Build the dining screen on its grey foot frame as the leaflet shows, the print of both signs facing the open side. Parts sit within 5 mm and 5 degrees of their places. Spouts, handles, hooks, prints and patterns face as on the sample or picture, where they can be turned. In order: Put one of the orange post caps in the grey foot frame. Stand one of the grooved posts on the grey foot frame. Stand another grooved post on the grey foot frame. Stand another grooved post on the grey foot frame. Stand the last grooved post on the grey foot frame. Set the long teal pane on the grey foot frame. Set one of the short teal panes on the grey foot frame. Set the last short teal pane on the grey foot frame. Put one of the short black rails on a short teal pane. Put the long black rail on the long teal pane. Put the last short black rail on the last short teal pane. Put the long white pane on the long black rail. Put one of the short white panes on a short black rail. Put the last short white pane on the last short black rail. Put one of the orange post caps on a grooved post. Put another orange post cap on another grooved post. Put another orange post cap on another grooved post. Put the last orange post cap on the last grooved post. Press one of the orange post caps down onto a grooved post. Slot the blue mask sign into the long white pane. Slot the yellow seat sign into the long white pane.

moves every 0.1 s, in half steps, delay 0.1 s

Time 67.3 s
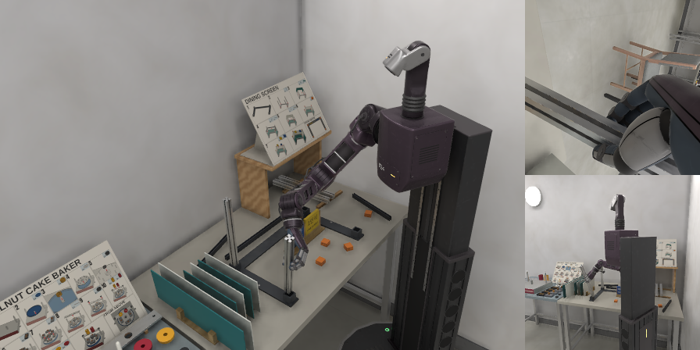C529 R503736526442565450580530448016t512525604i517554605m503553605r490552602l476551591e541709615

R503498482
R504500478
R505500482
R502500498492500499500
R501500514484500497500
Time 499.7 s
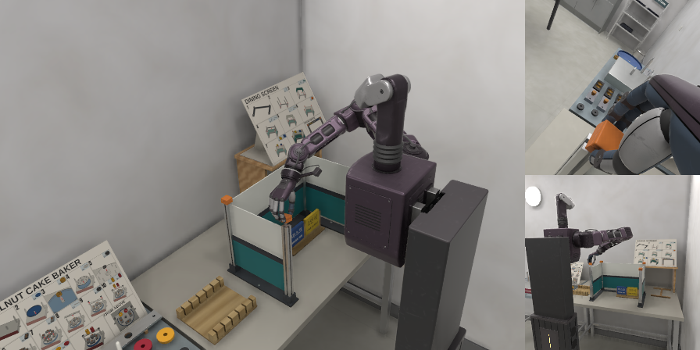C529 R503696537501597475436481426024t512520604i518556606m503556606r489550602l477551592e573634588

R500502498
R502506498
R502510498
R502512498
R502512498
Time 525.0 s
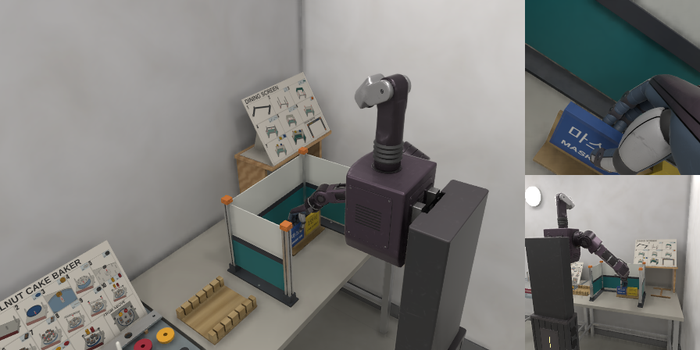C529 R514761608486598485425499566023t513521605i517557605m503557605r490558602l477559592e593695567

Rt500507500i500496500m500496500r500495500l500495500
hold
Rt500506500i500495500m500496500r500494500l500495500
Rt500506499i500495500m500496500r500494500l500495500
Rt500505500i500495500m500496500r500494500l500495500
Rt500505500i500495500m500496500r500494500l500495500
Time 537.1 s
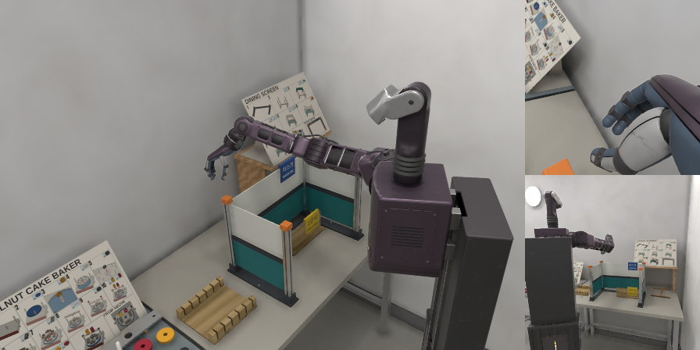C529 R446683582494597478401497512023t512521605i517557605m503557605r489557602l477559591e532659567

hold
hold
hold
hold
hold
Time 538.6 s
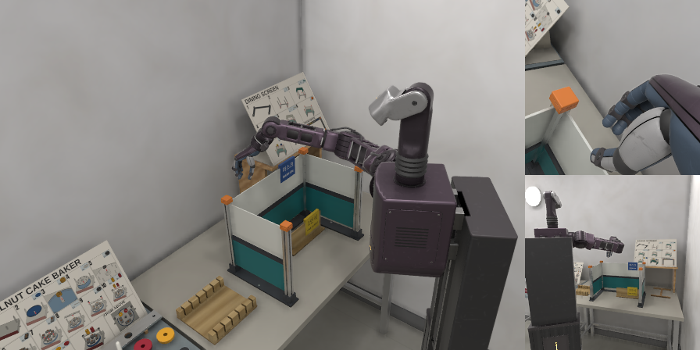C529 R473689592494598483403499526023t512521605i517557605m503557605r489557602l477559591e561658578

R598534549506516496500
R598538549506516498500
R592546547506516498500
R590554547504516496500
R584564546504518496500
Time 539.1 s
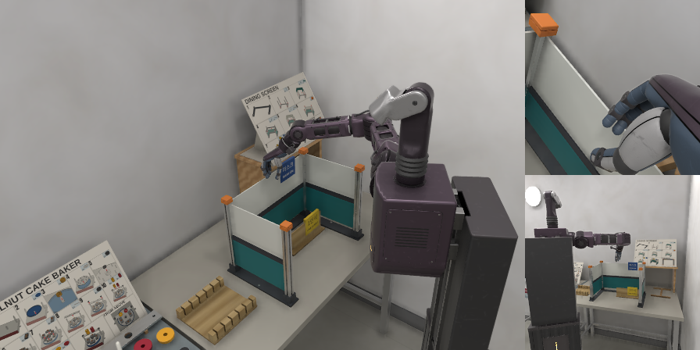C529 R497698605494599489408499538023t512521605i517557605m503557605r489557602l477559591e583642579

R578572544506518496500
R571580541508518497500
R565584537506516498500
R559590534506516496500
R555594532506516496500
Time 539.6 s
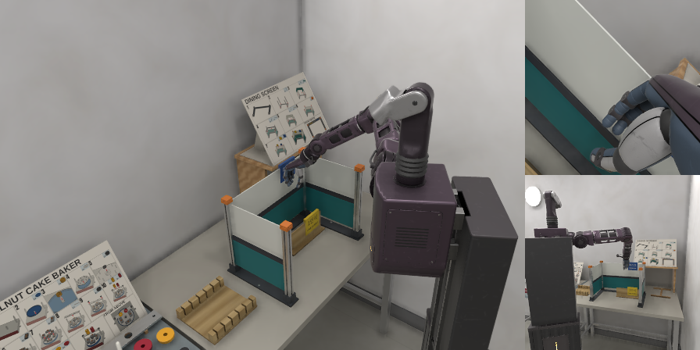C529 R516716616496600493414500552023t512521605i517557605m503557605r489557602l477559591e586636579

R553598532506516496500
R551596532506516498500
R546590529506516498500
R542584525506514496500
R529560518506510498500
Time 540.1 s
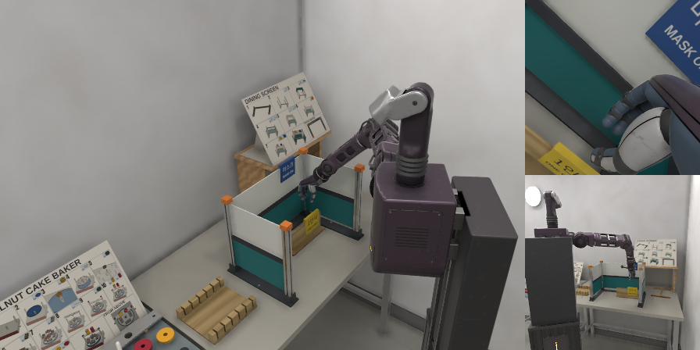C529 R527737623498600497421500562023t512521605i517557605m503557605r489557602l477559591e584649579

R521538508504506498500
R510516503
hold
hold
hold
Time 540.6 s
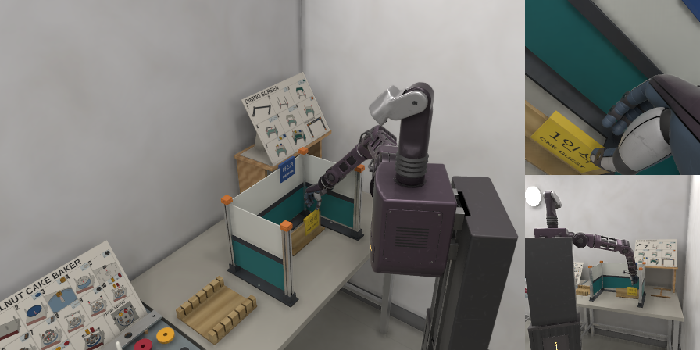C529 R534749627499600500425499567023t512521605i517557605m503557605r489557602l477559591e583657578

hold
hold
R494498494
hold
R494498494
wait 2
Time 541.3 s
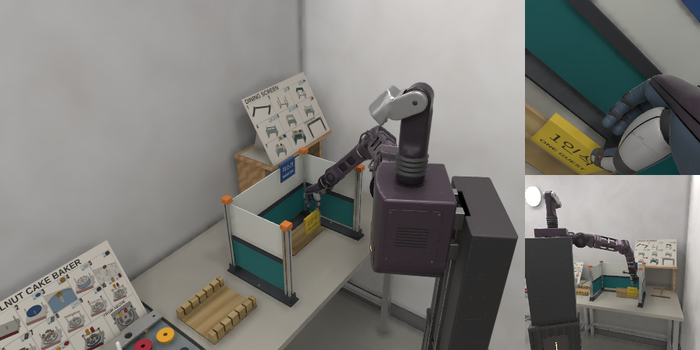C529 R533749627499600500425499566023t512521605i517557605m503557605r489557602l477559591e583658578

R498498494500502500500
R498502494
R496508494
R494518494
R492530495500498500500
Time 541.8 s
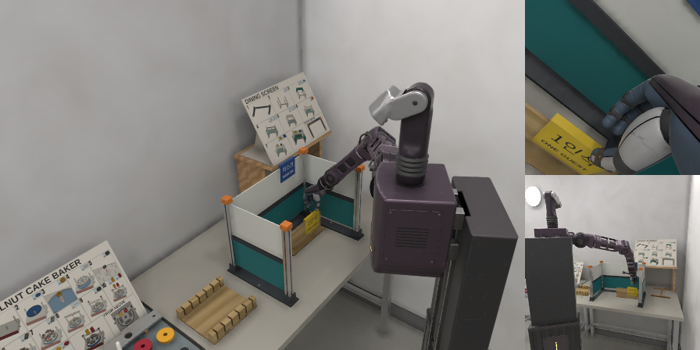C529 R533750627499600500426499567023t512521605i517557605m503557605r489557602l477559591e582658578

R494538494
R498538494
R498530496502500500500
R498524496
R500516496
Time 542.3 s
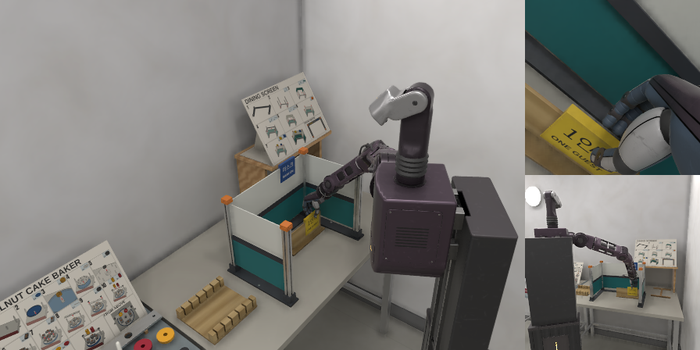C529 R532758627499600500425500566023t512521605i517557605m503557605r489557602l477559591e581669575

hold
hold
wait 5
Rt500506500i500495500m500495500r500494500l500495500
hold
Rt500506500i500495500m500495500r500494500l500495500
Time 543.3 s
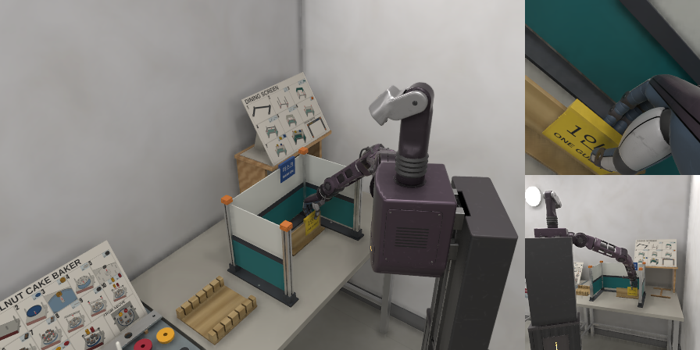C529 R532760627499600500425499566021t512522605i517556605m503556605r489556603l476558591e581672574

Rt500506500i500495500m500495500r500494500l500495500
Rt500506500i500495500m500495500r500494500l500495500
Ri500494500m500495500r500498499l500495500
R500498496t500504498i500498499m500500499r501497499l501494500
Rt501510496i500496498m501499499r501497499
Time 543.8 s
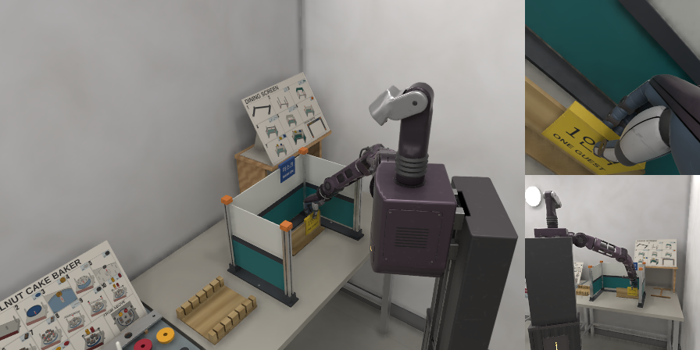C529 R532760627499600500425499566008t512529606i517549606m503549606r489549603l476550591e581672574

Rt502516494i500493497m501497498
Rt502518494i500492497l500499500
Rr500496498
Rt501516494
Rl500498499
hold
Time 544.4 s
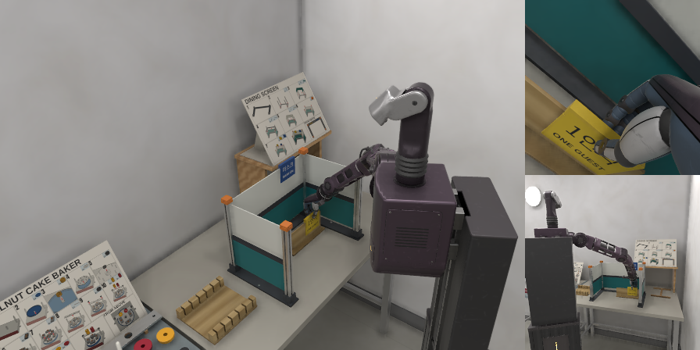C529 R532760627499600500425499566007t513530605i518549605m504550605r489549603l476547592e581672574

hold
R500486496500500500500
R500474496500498500500
R500454496500494500500
R502440496500492500500
R502430496500492500500
R500432496500492500500
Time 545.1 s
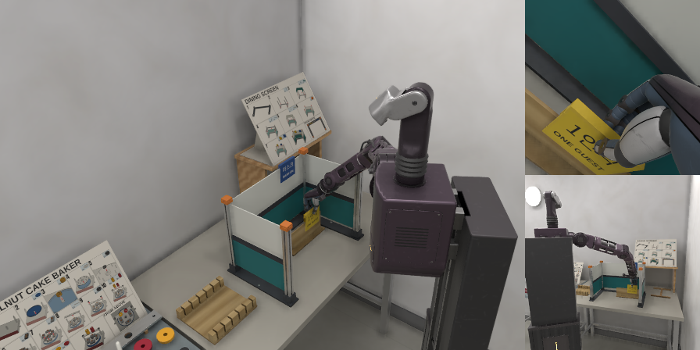C529 R532753627499600500423499563006t513530605i518549606m504549605r489548602l477546591e583664576

R498444496500492500500i499490496r501498499l501500500
R496460496
hold
R498492498
hold
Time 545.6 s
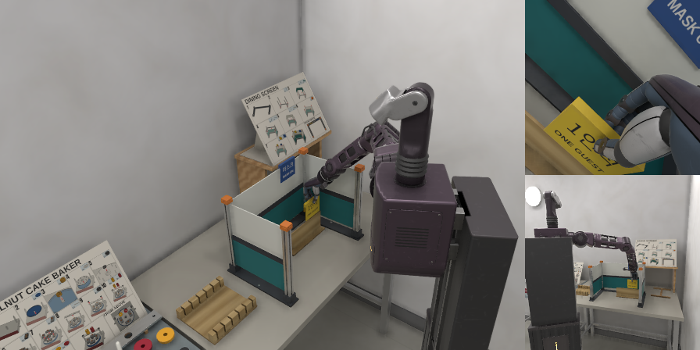C529 R532741627499600500420499559006t513531605i517550605m504549605r490548602l477546591e585652579

hold
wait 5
R498496496
R498482496e500490498
R500464498e502472498
R500448498e502454498
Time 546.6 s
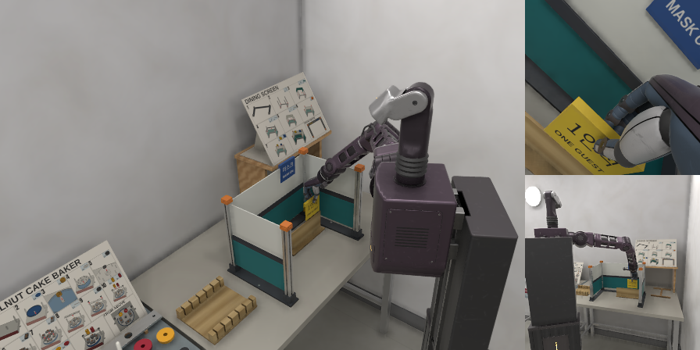C529 R532741627499600500420499560006t513531605i517550605m504549605r490548602l477546591e585651579

R502442496e500448500
R500440496e500446500
R498444496e500450500
R498456496r500499500l500501500e502466498
R498472498e502482498
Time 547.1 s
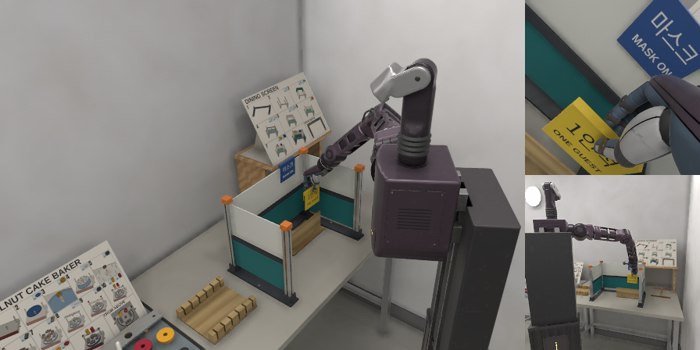C529 R532727627499600500420499560006t513531605i517550605m504549605r490548602l478546591e585637579

hold
hold
hold
hold
hold
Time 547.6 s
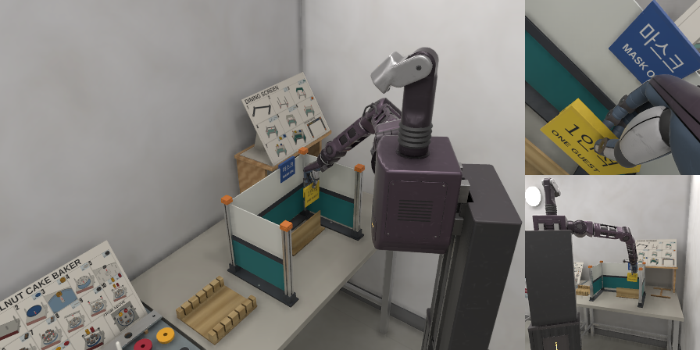C529 R532724627499600500420499560006t513531605i517550605m504549605r490548603l477547591e585635579

R493490490498498500500
R485480485496496500500
R470462478492494499500
R458446471488494497500
R445432462484492497500
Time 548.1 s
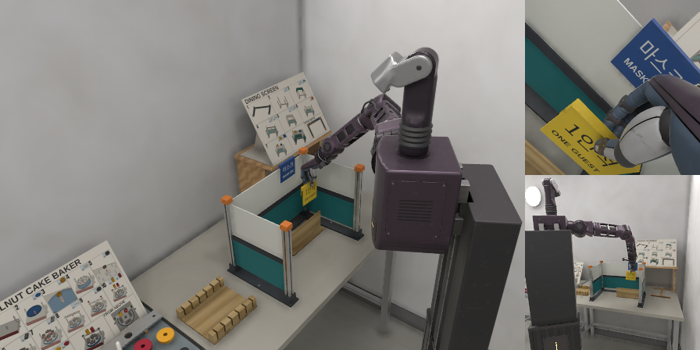C529 R529719624500600496418502557006t513531605i517550605m504549605r490548603l477547591e584631579

R438426455482492497500e492468503
R432424453482492497500e500488502
R428426455484492495500
R422436456484492495500
R417444460488492495500
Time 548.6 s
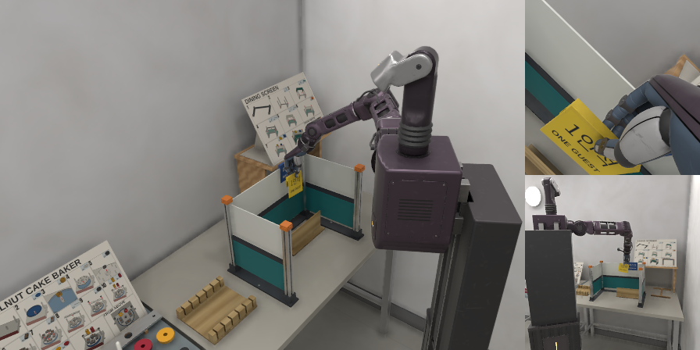C529 R513702614504598482415512551006t513531605i517550605m504549605r490548603l477547591e583625579

R409470465496496496500
R401488467504500496500
R396494458512506497500
R400488449520510498500t500515495m500496499r500498499l500501500
R414480446522512500500
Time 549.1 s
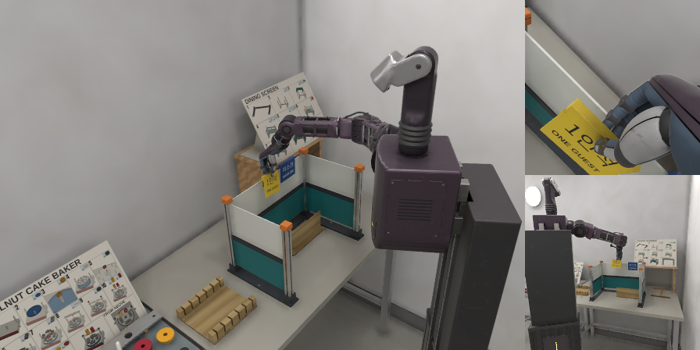C529 R490696606507598482415515551006t513531605i517550605m504549605r490548603l477547591e571645577

R430478449520512502500
R451480462516508503500
R470486474510506503500
R487492485506502502500
hold
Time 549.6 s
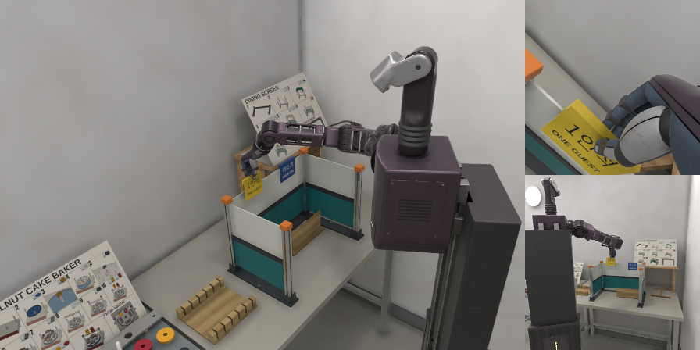C529 R476692597504600495419506559006t513530605i517549605m504549605r490548602l477548591e560651574

hold
R502498498
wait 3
R502498498
hold
hold
R502498498
hold
hold
R494504500502502498500
R488508505506502498500
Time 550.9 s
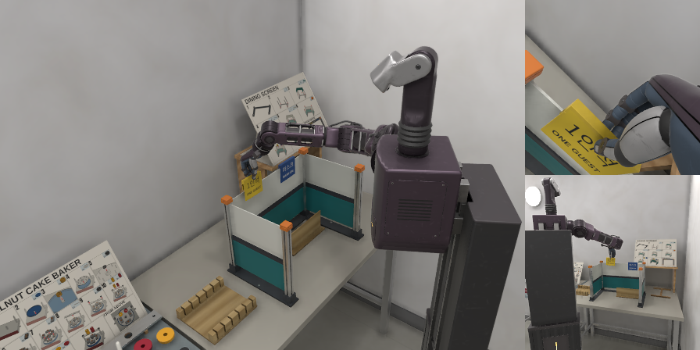C529 R476692597505600496419506559006t513530605i517549605m504549605r490548602l477548591e560651574

R485512507506502496500i500491497m500496498r500499500l500501500
R485514507506500496500
R488512507504500498500
R492508505
R496504502
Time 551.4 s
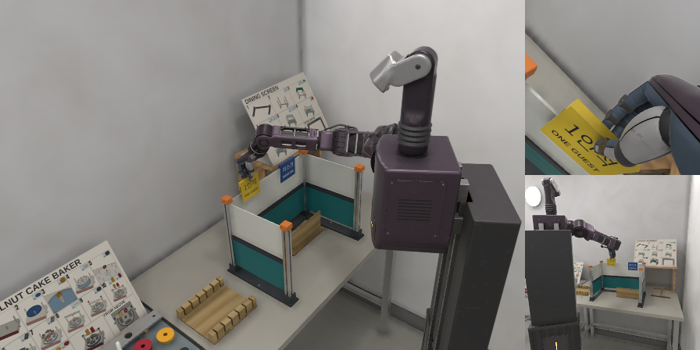C529 R473695599508600500420506560006t513530605i518550605m503549605r489548603l477549591e555653572

R500502498
hold
hold
hold
R502500498
R502504498
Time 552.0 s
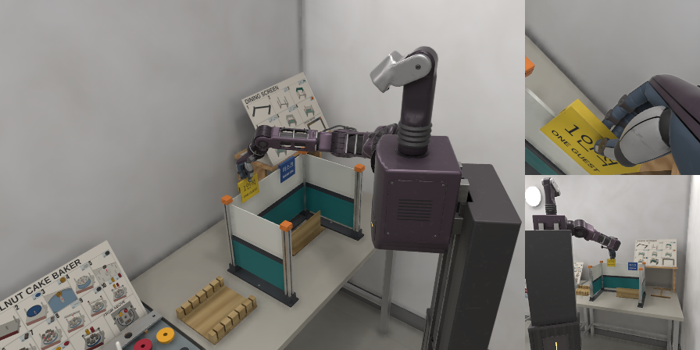C529 R472696600507600500420506560006t513530605i518550605m503549605r489548603l477549591e554654572

R500510498
R500512498
R502512496502500502500
R506510494504500506500
R506508494504500506500
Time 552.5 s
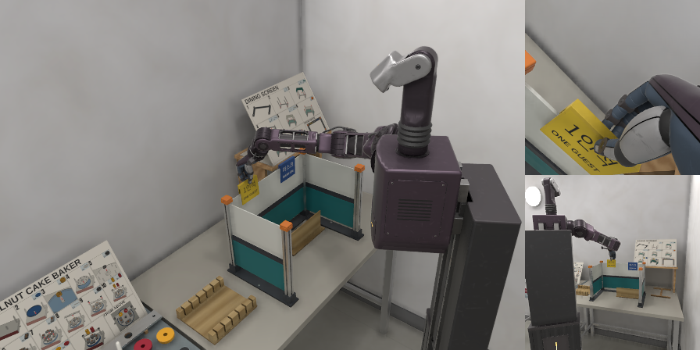C529 R472698600507600500420505560006t513530605i518550605m503549605r489548603l477549591e554655571

R506508496504500506500
R504510496
R502512496
R500512496
R500512496
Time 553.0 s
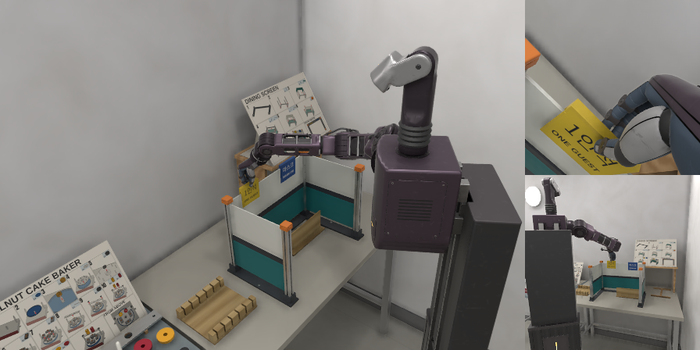C529 R473701599503600503420501560006t513530605i518550605m503549605r489548603l477549591e557656572

hold
R502502498
hold
hold
Rt499513495i499491497
Rt500506498i500496499m500498499r500499500
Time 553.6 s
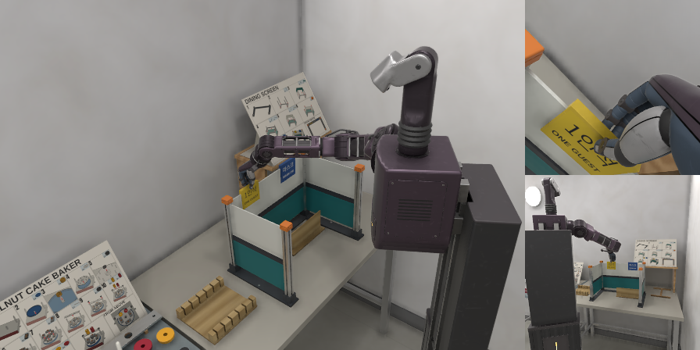C529 R473703599504600503420501560006t513530605i518550605m503549605r489548603l477549591e557657571

Rt500499500i500501500m500501500r500501500
Rt500498500i500503500m500503500r500503500l500503500
Rt500496500i500505500m500505500r500504500l500505500
Rt500492500i500508500m500507500r500508500l500507500
Rt500494500i500505500m500505500l500507500
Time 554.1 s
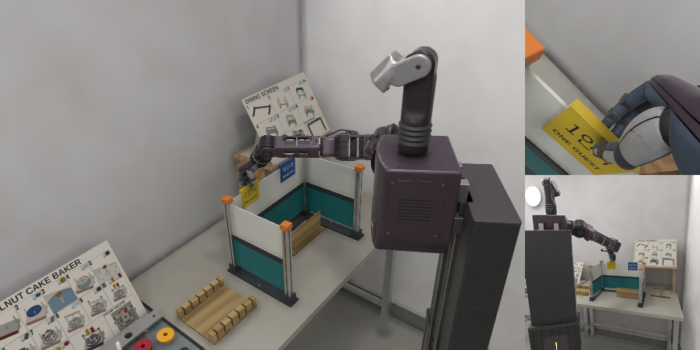C529 R473703599504600503420501560014t513527605i518554606m503553605r489552603l477553591e557657571

Ri500502500
hold
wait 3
R502488496t500493500i500507500m500507500r500507499l500507500
R504476496t500489500i500511500m500511500r500511499l500509500
R509454487m500510500
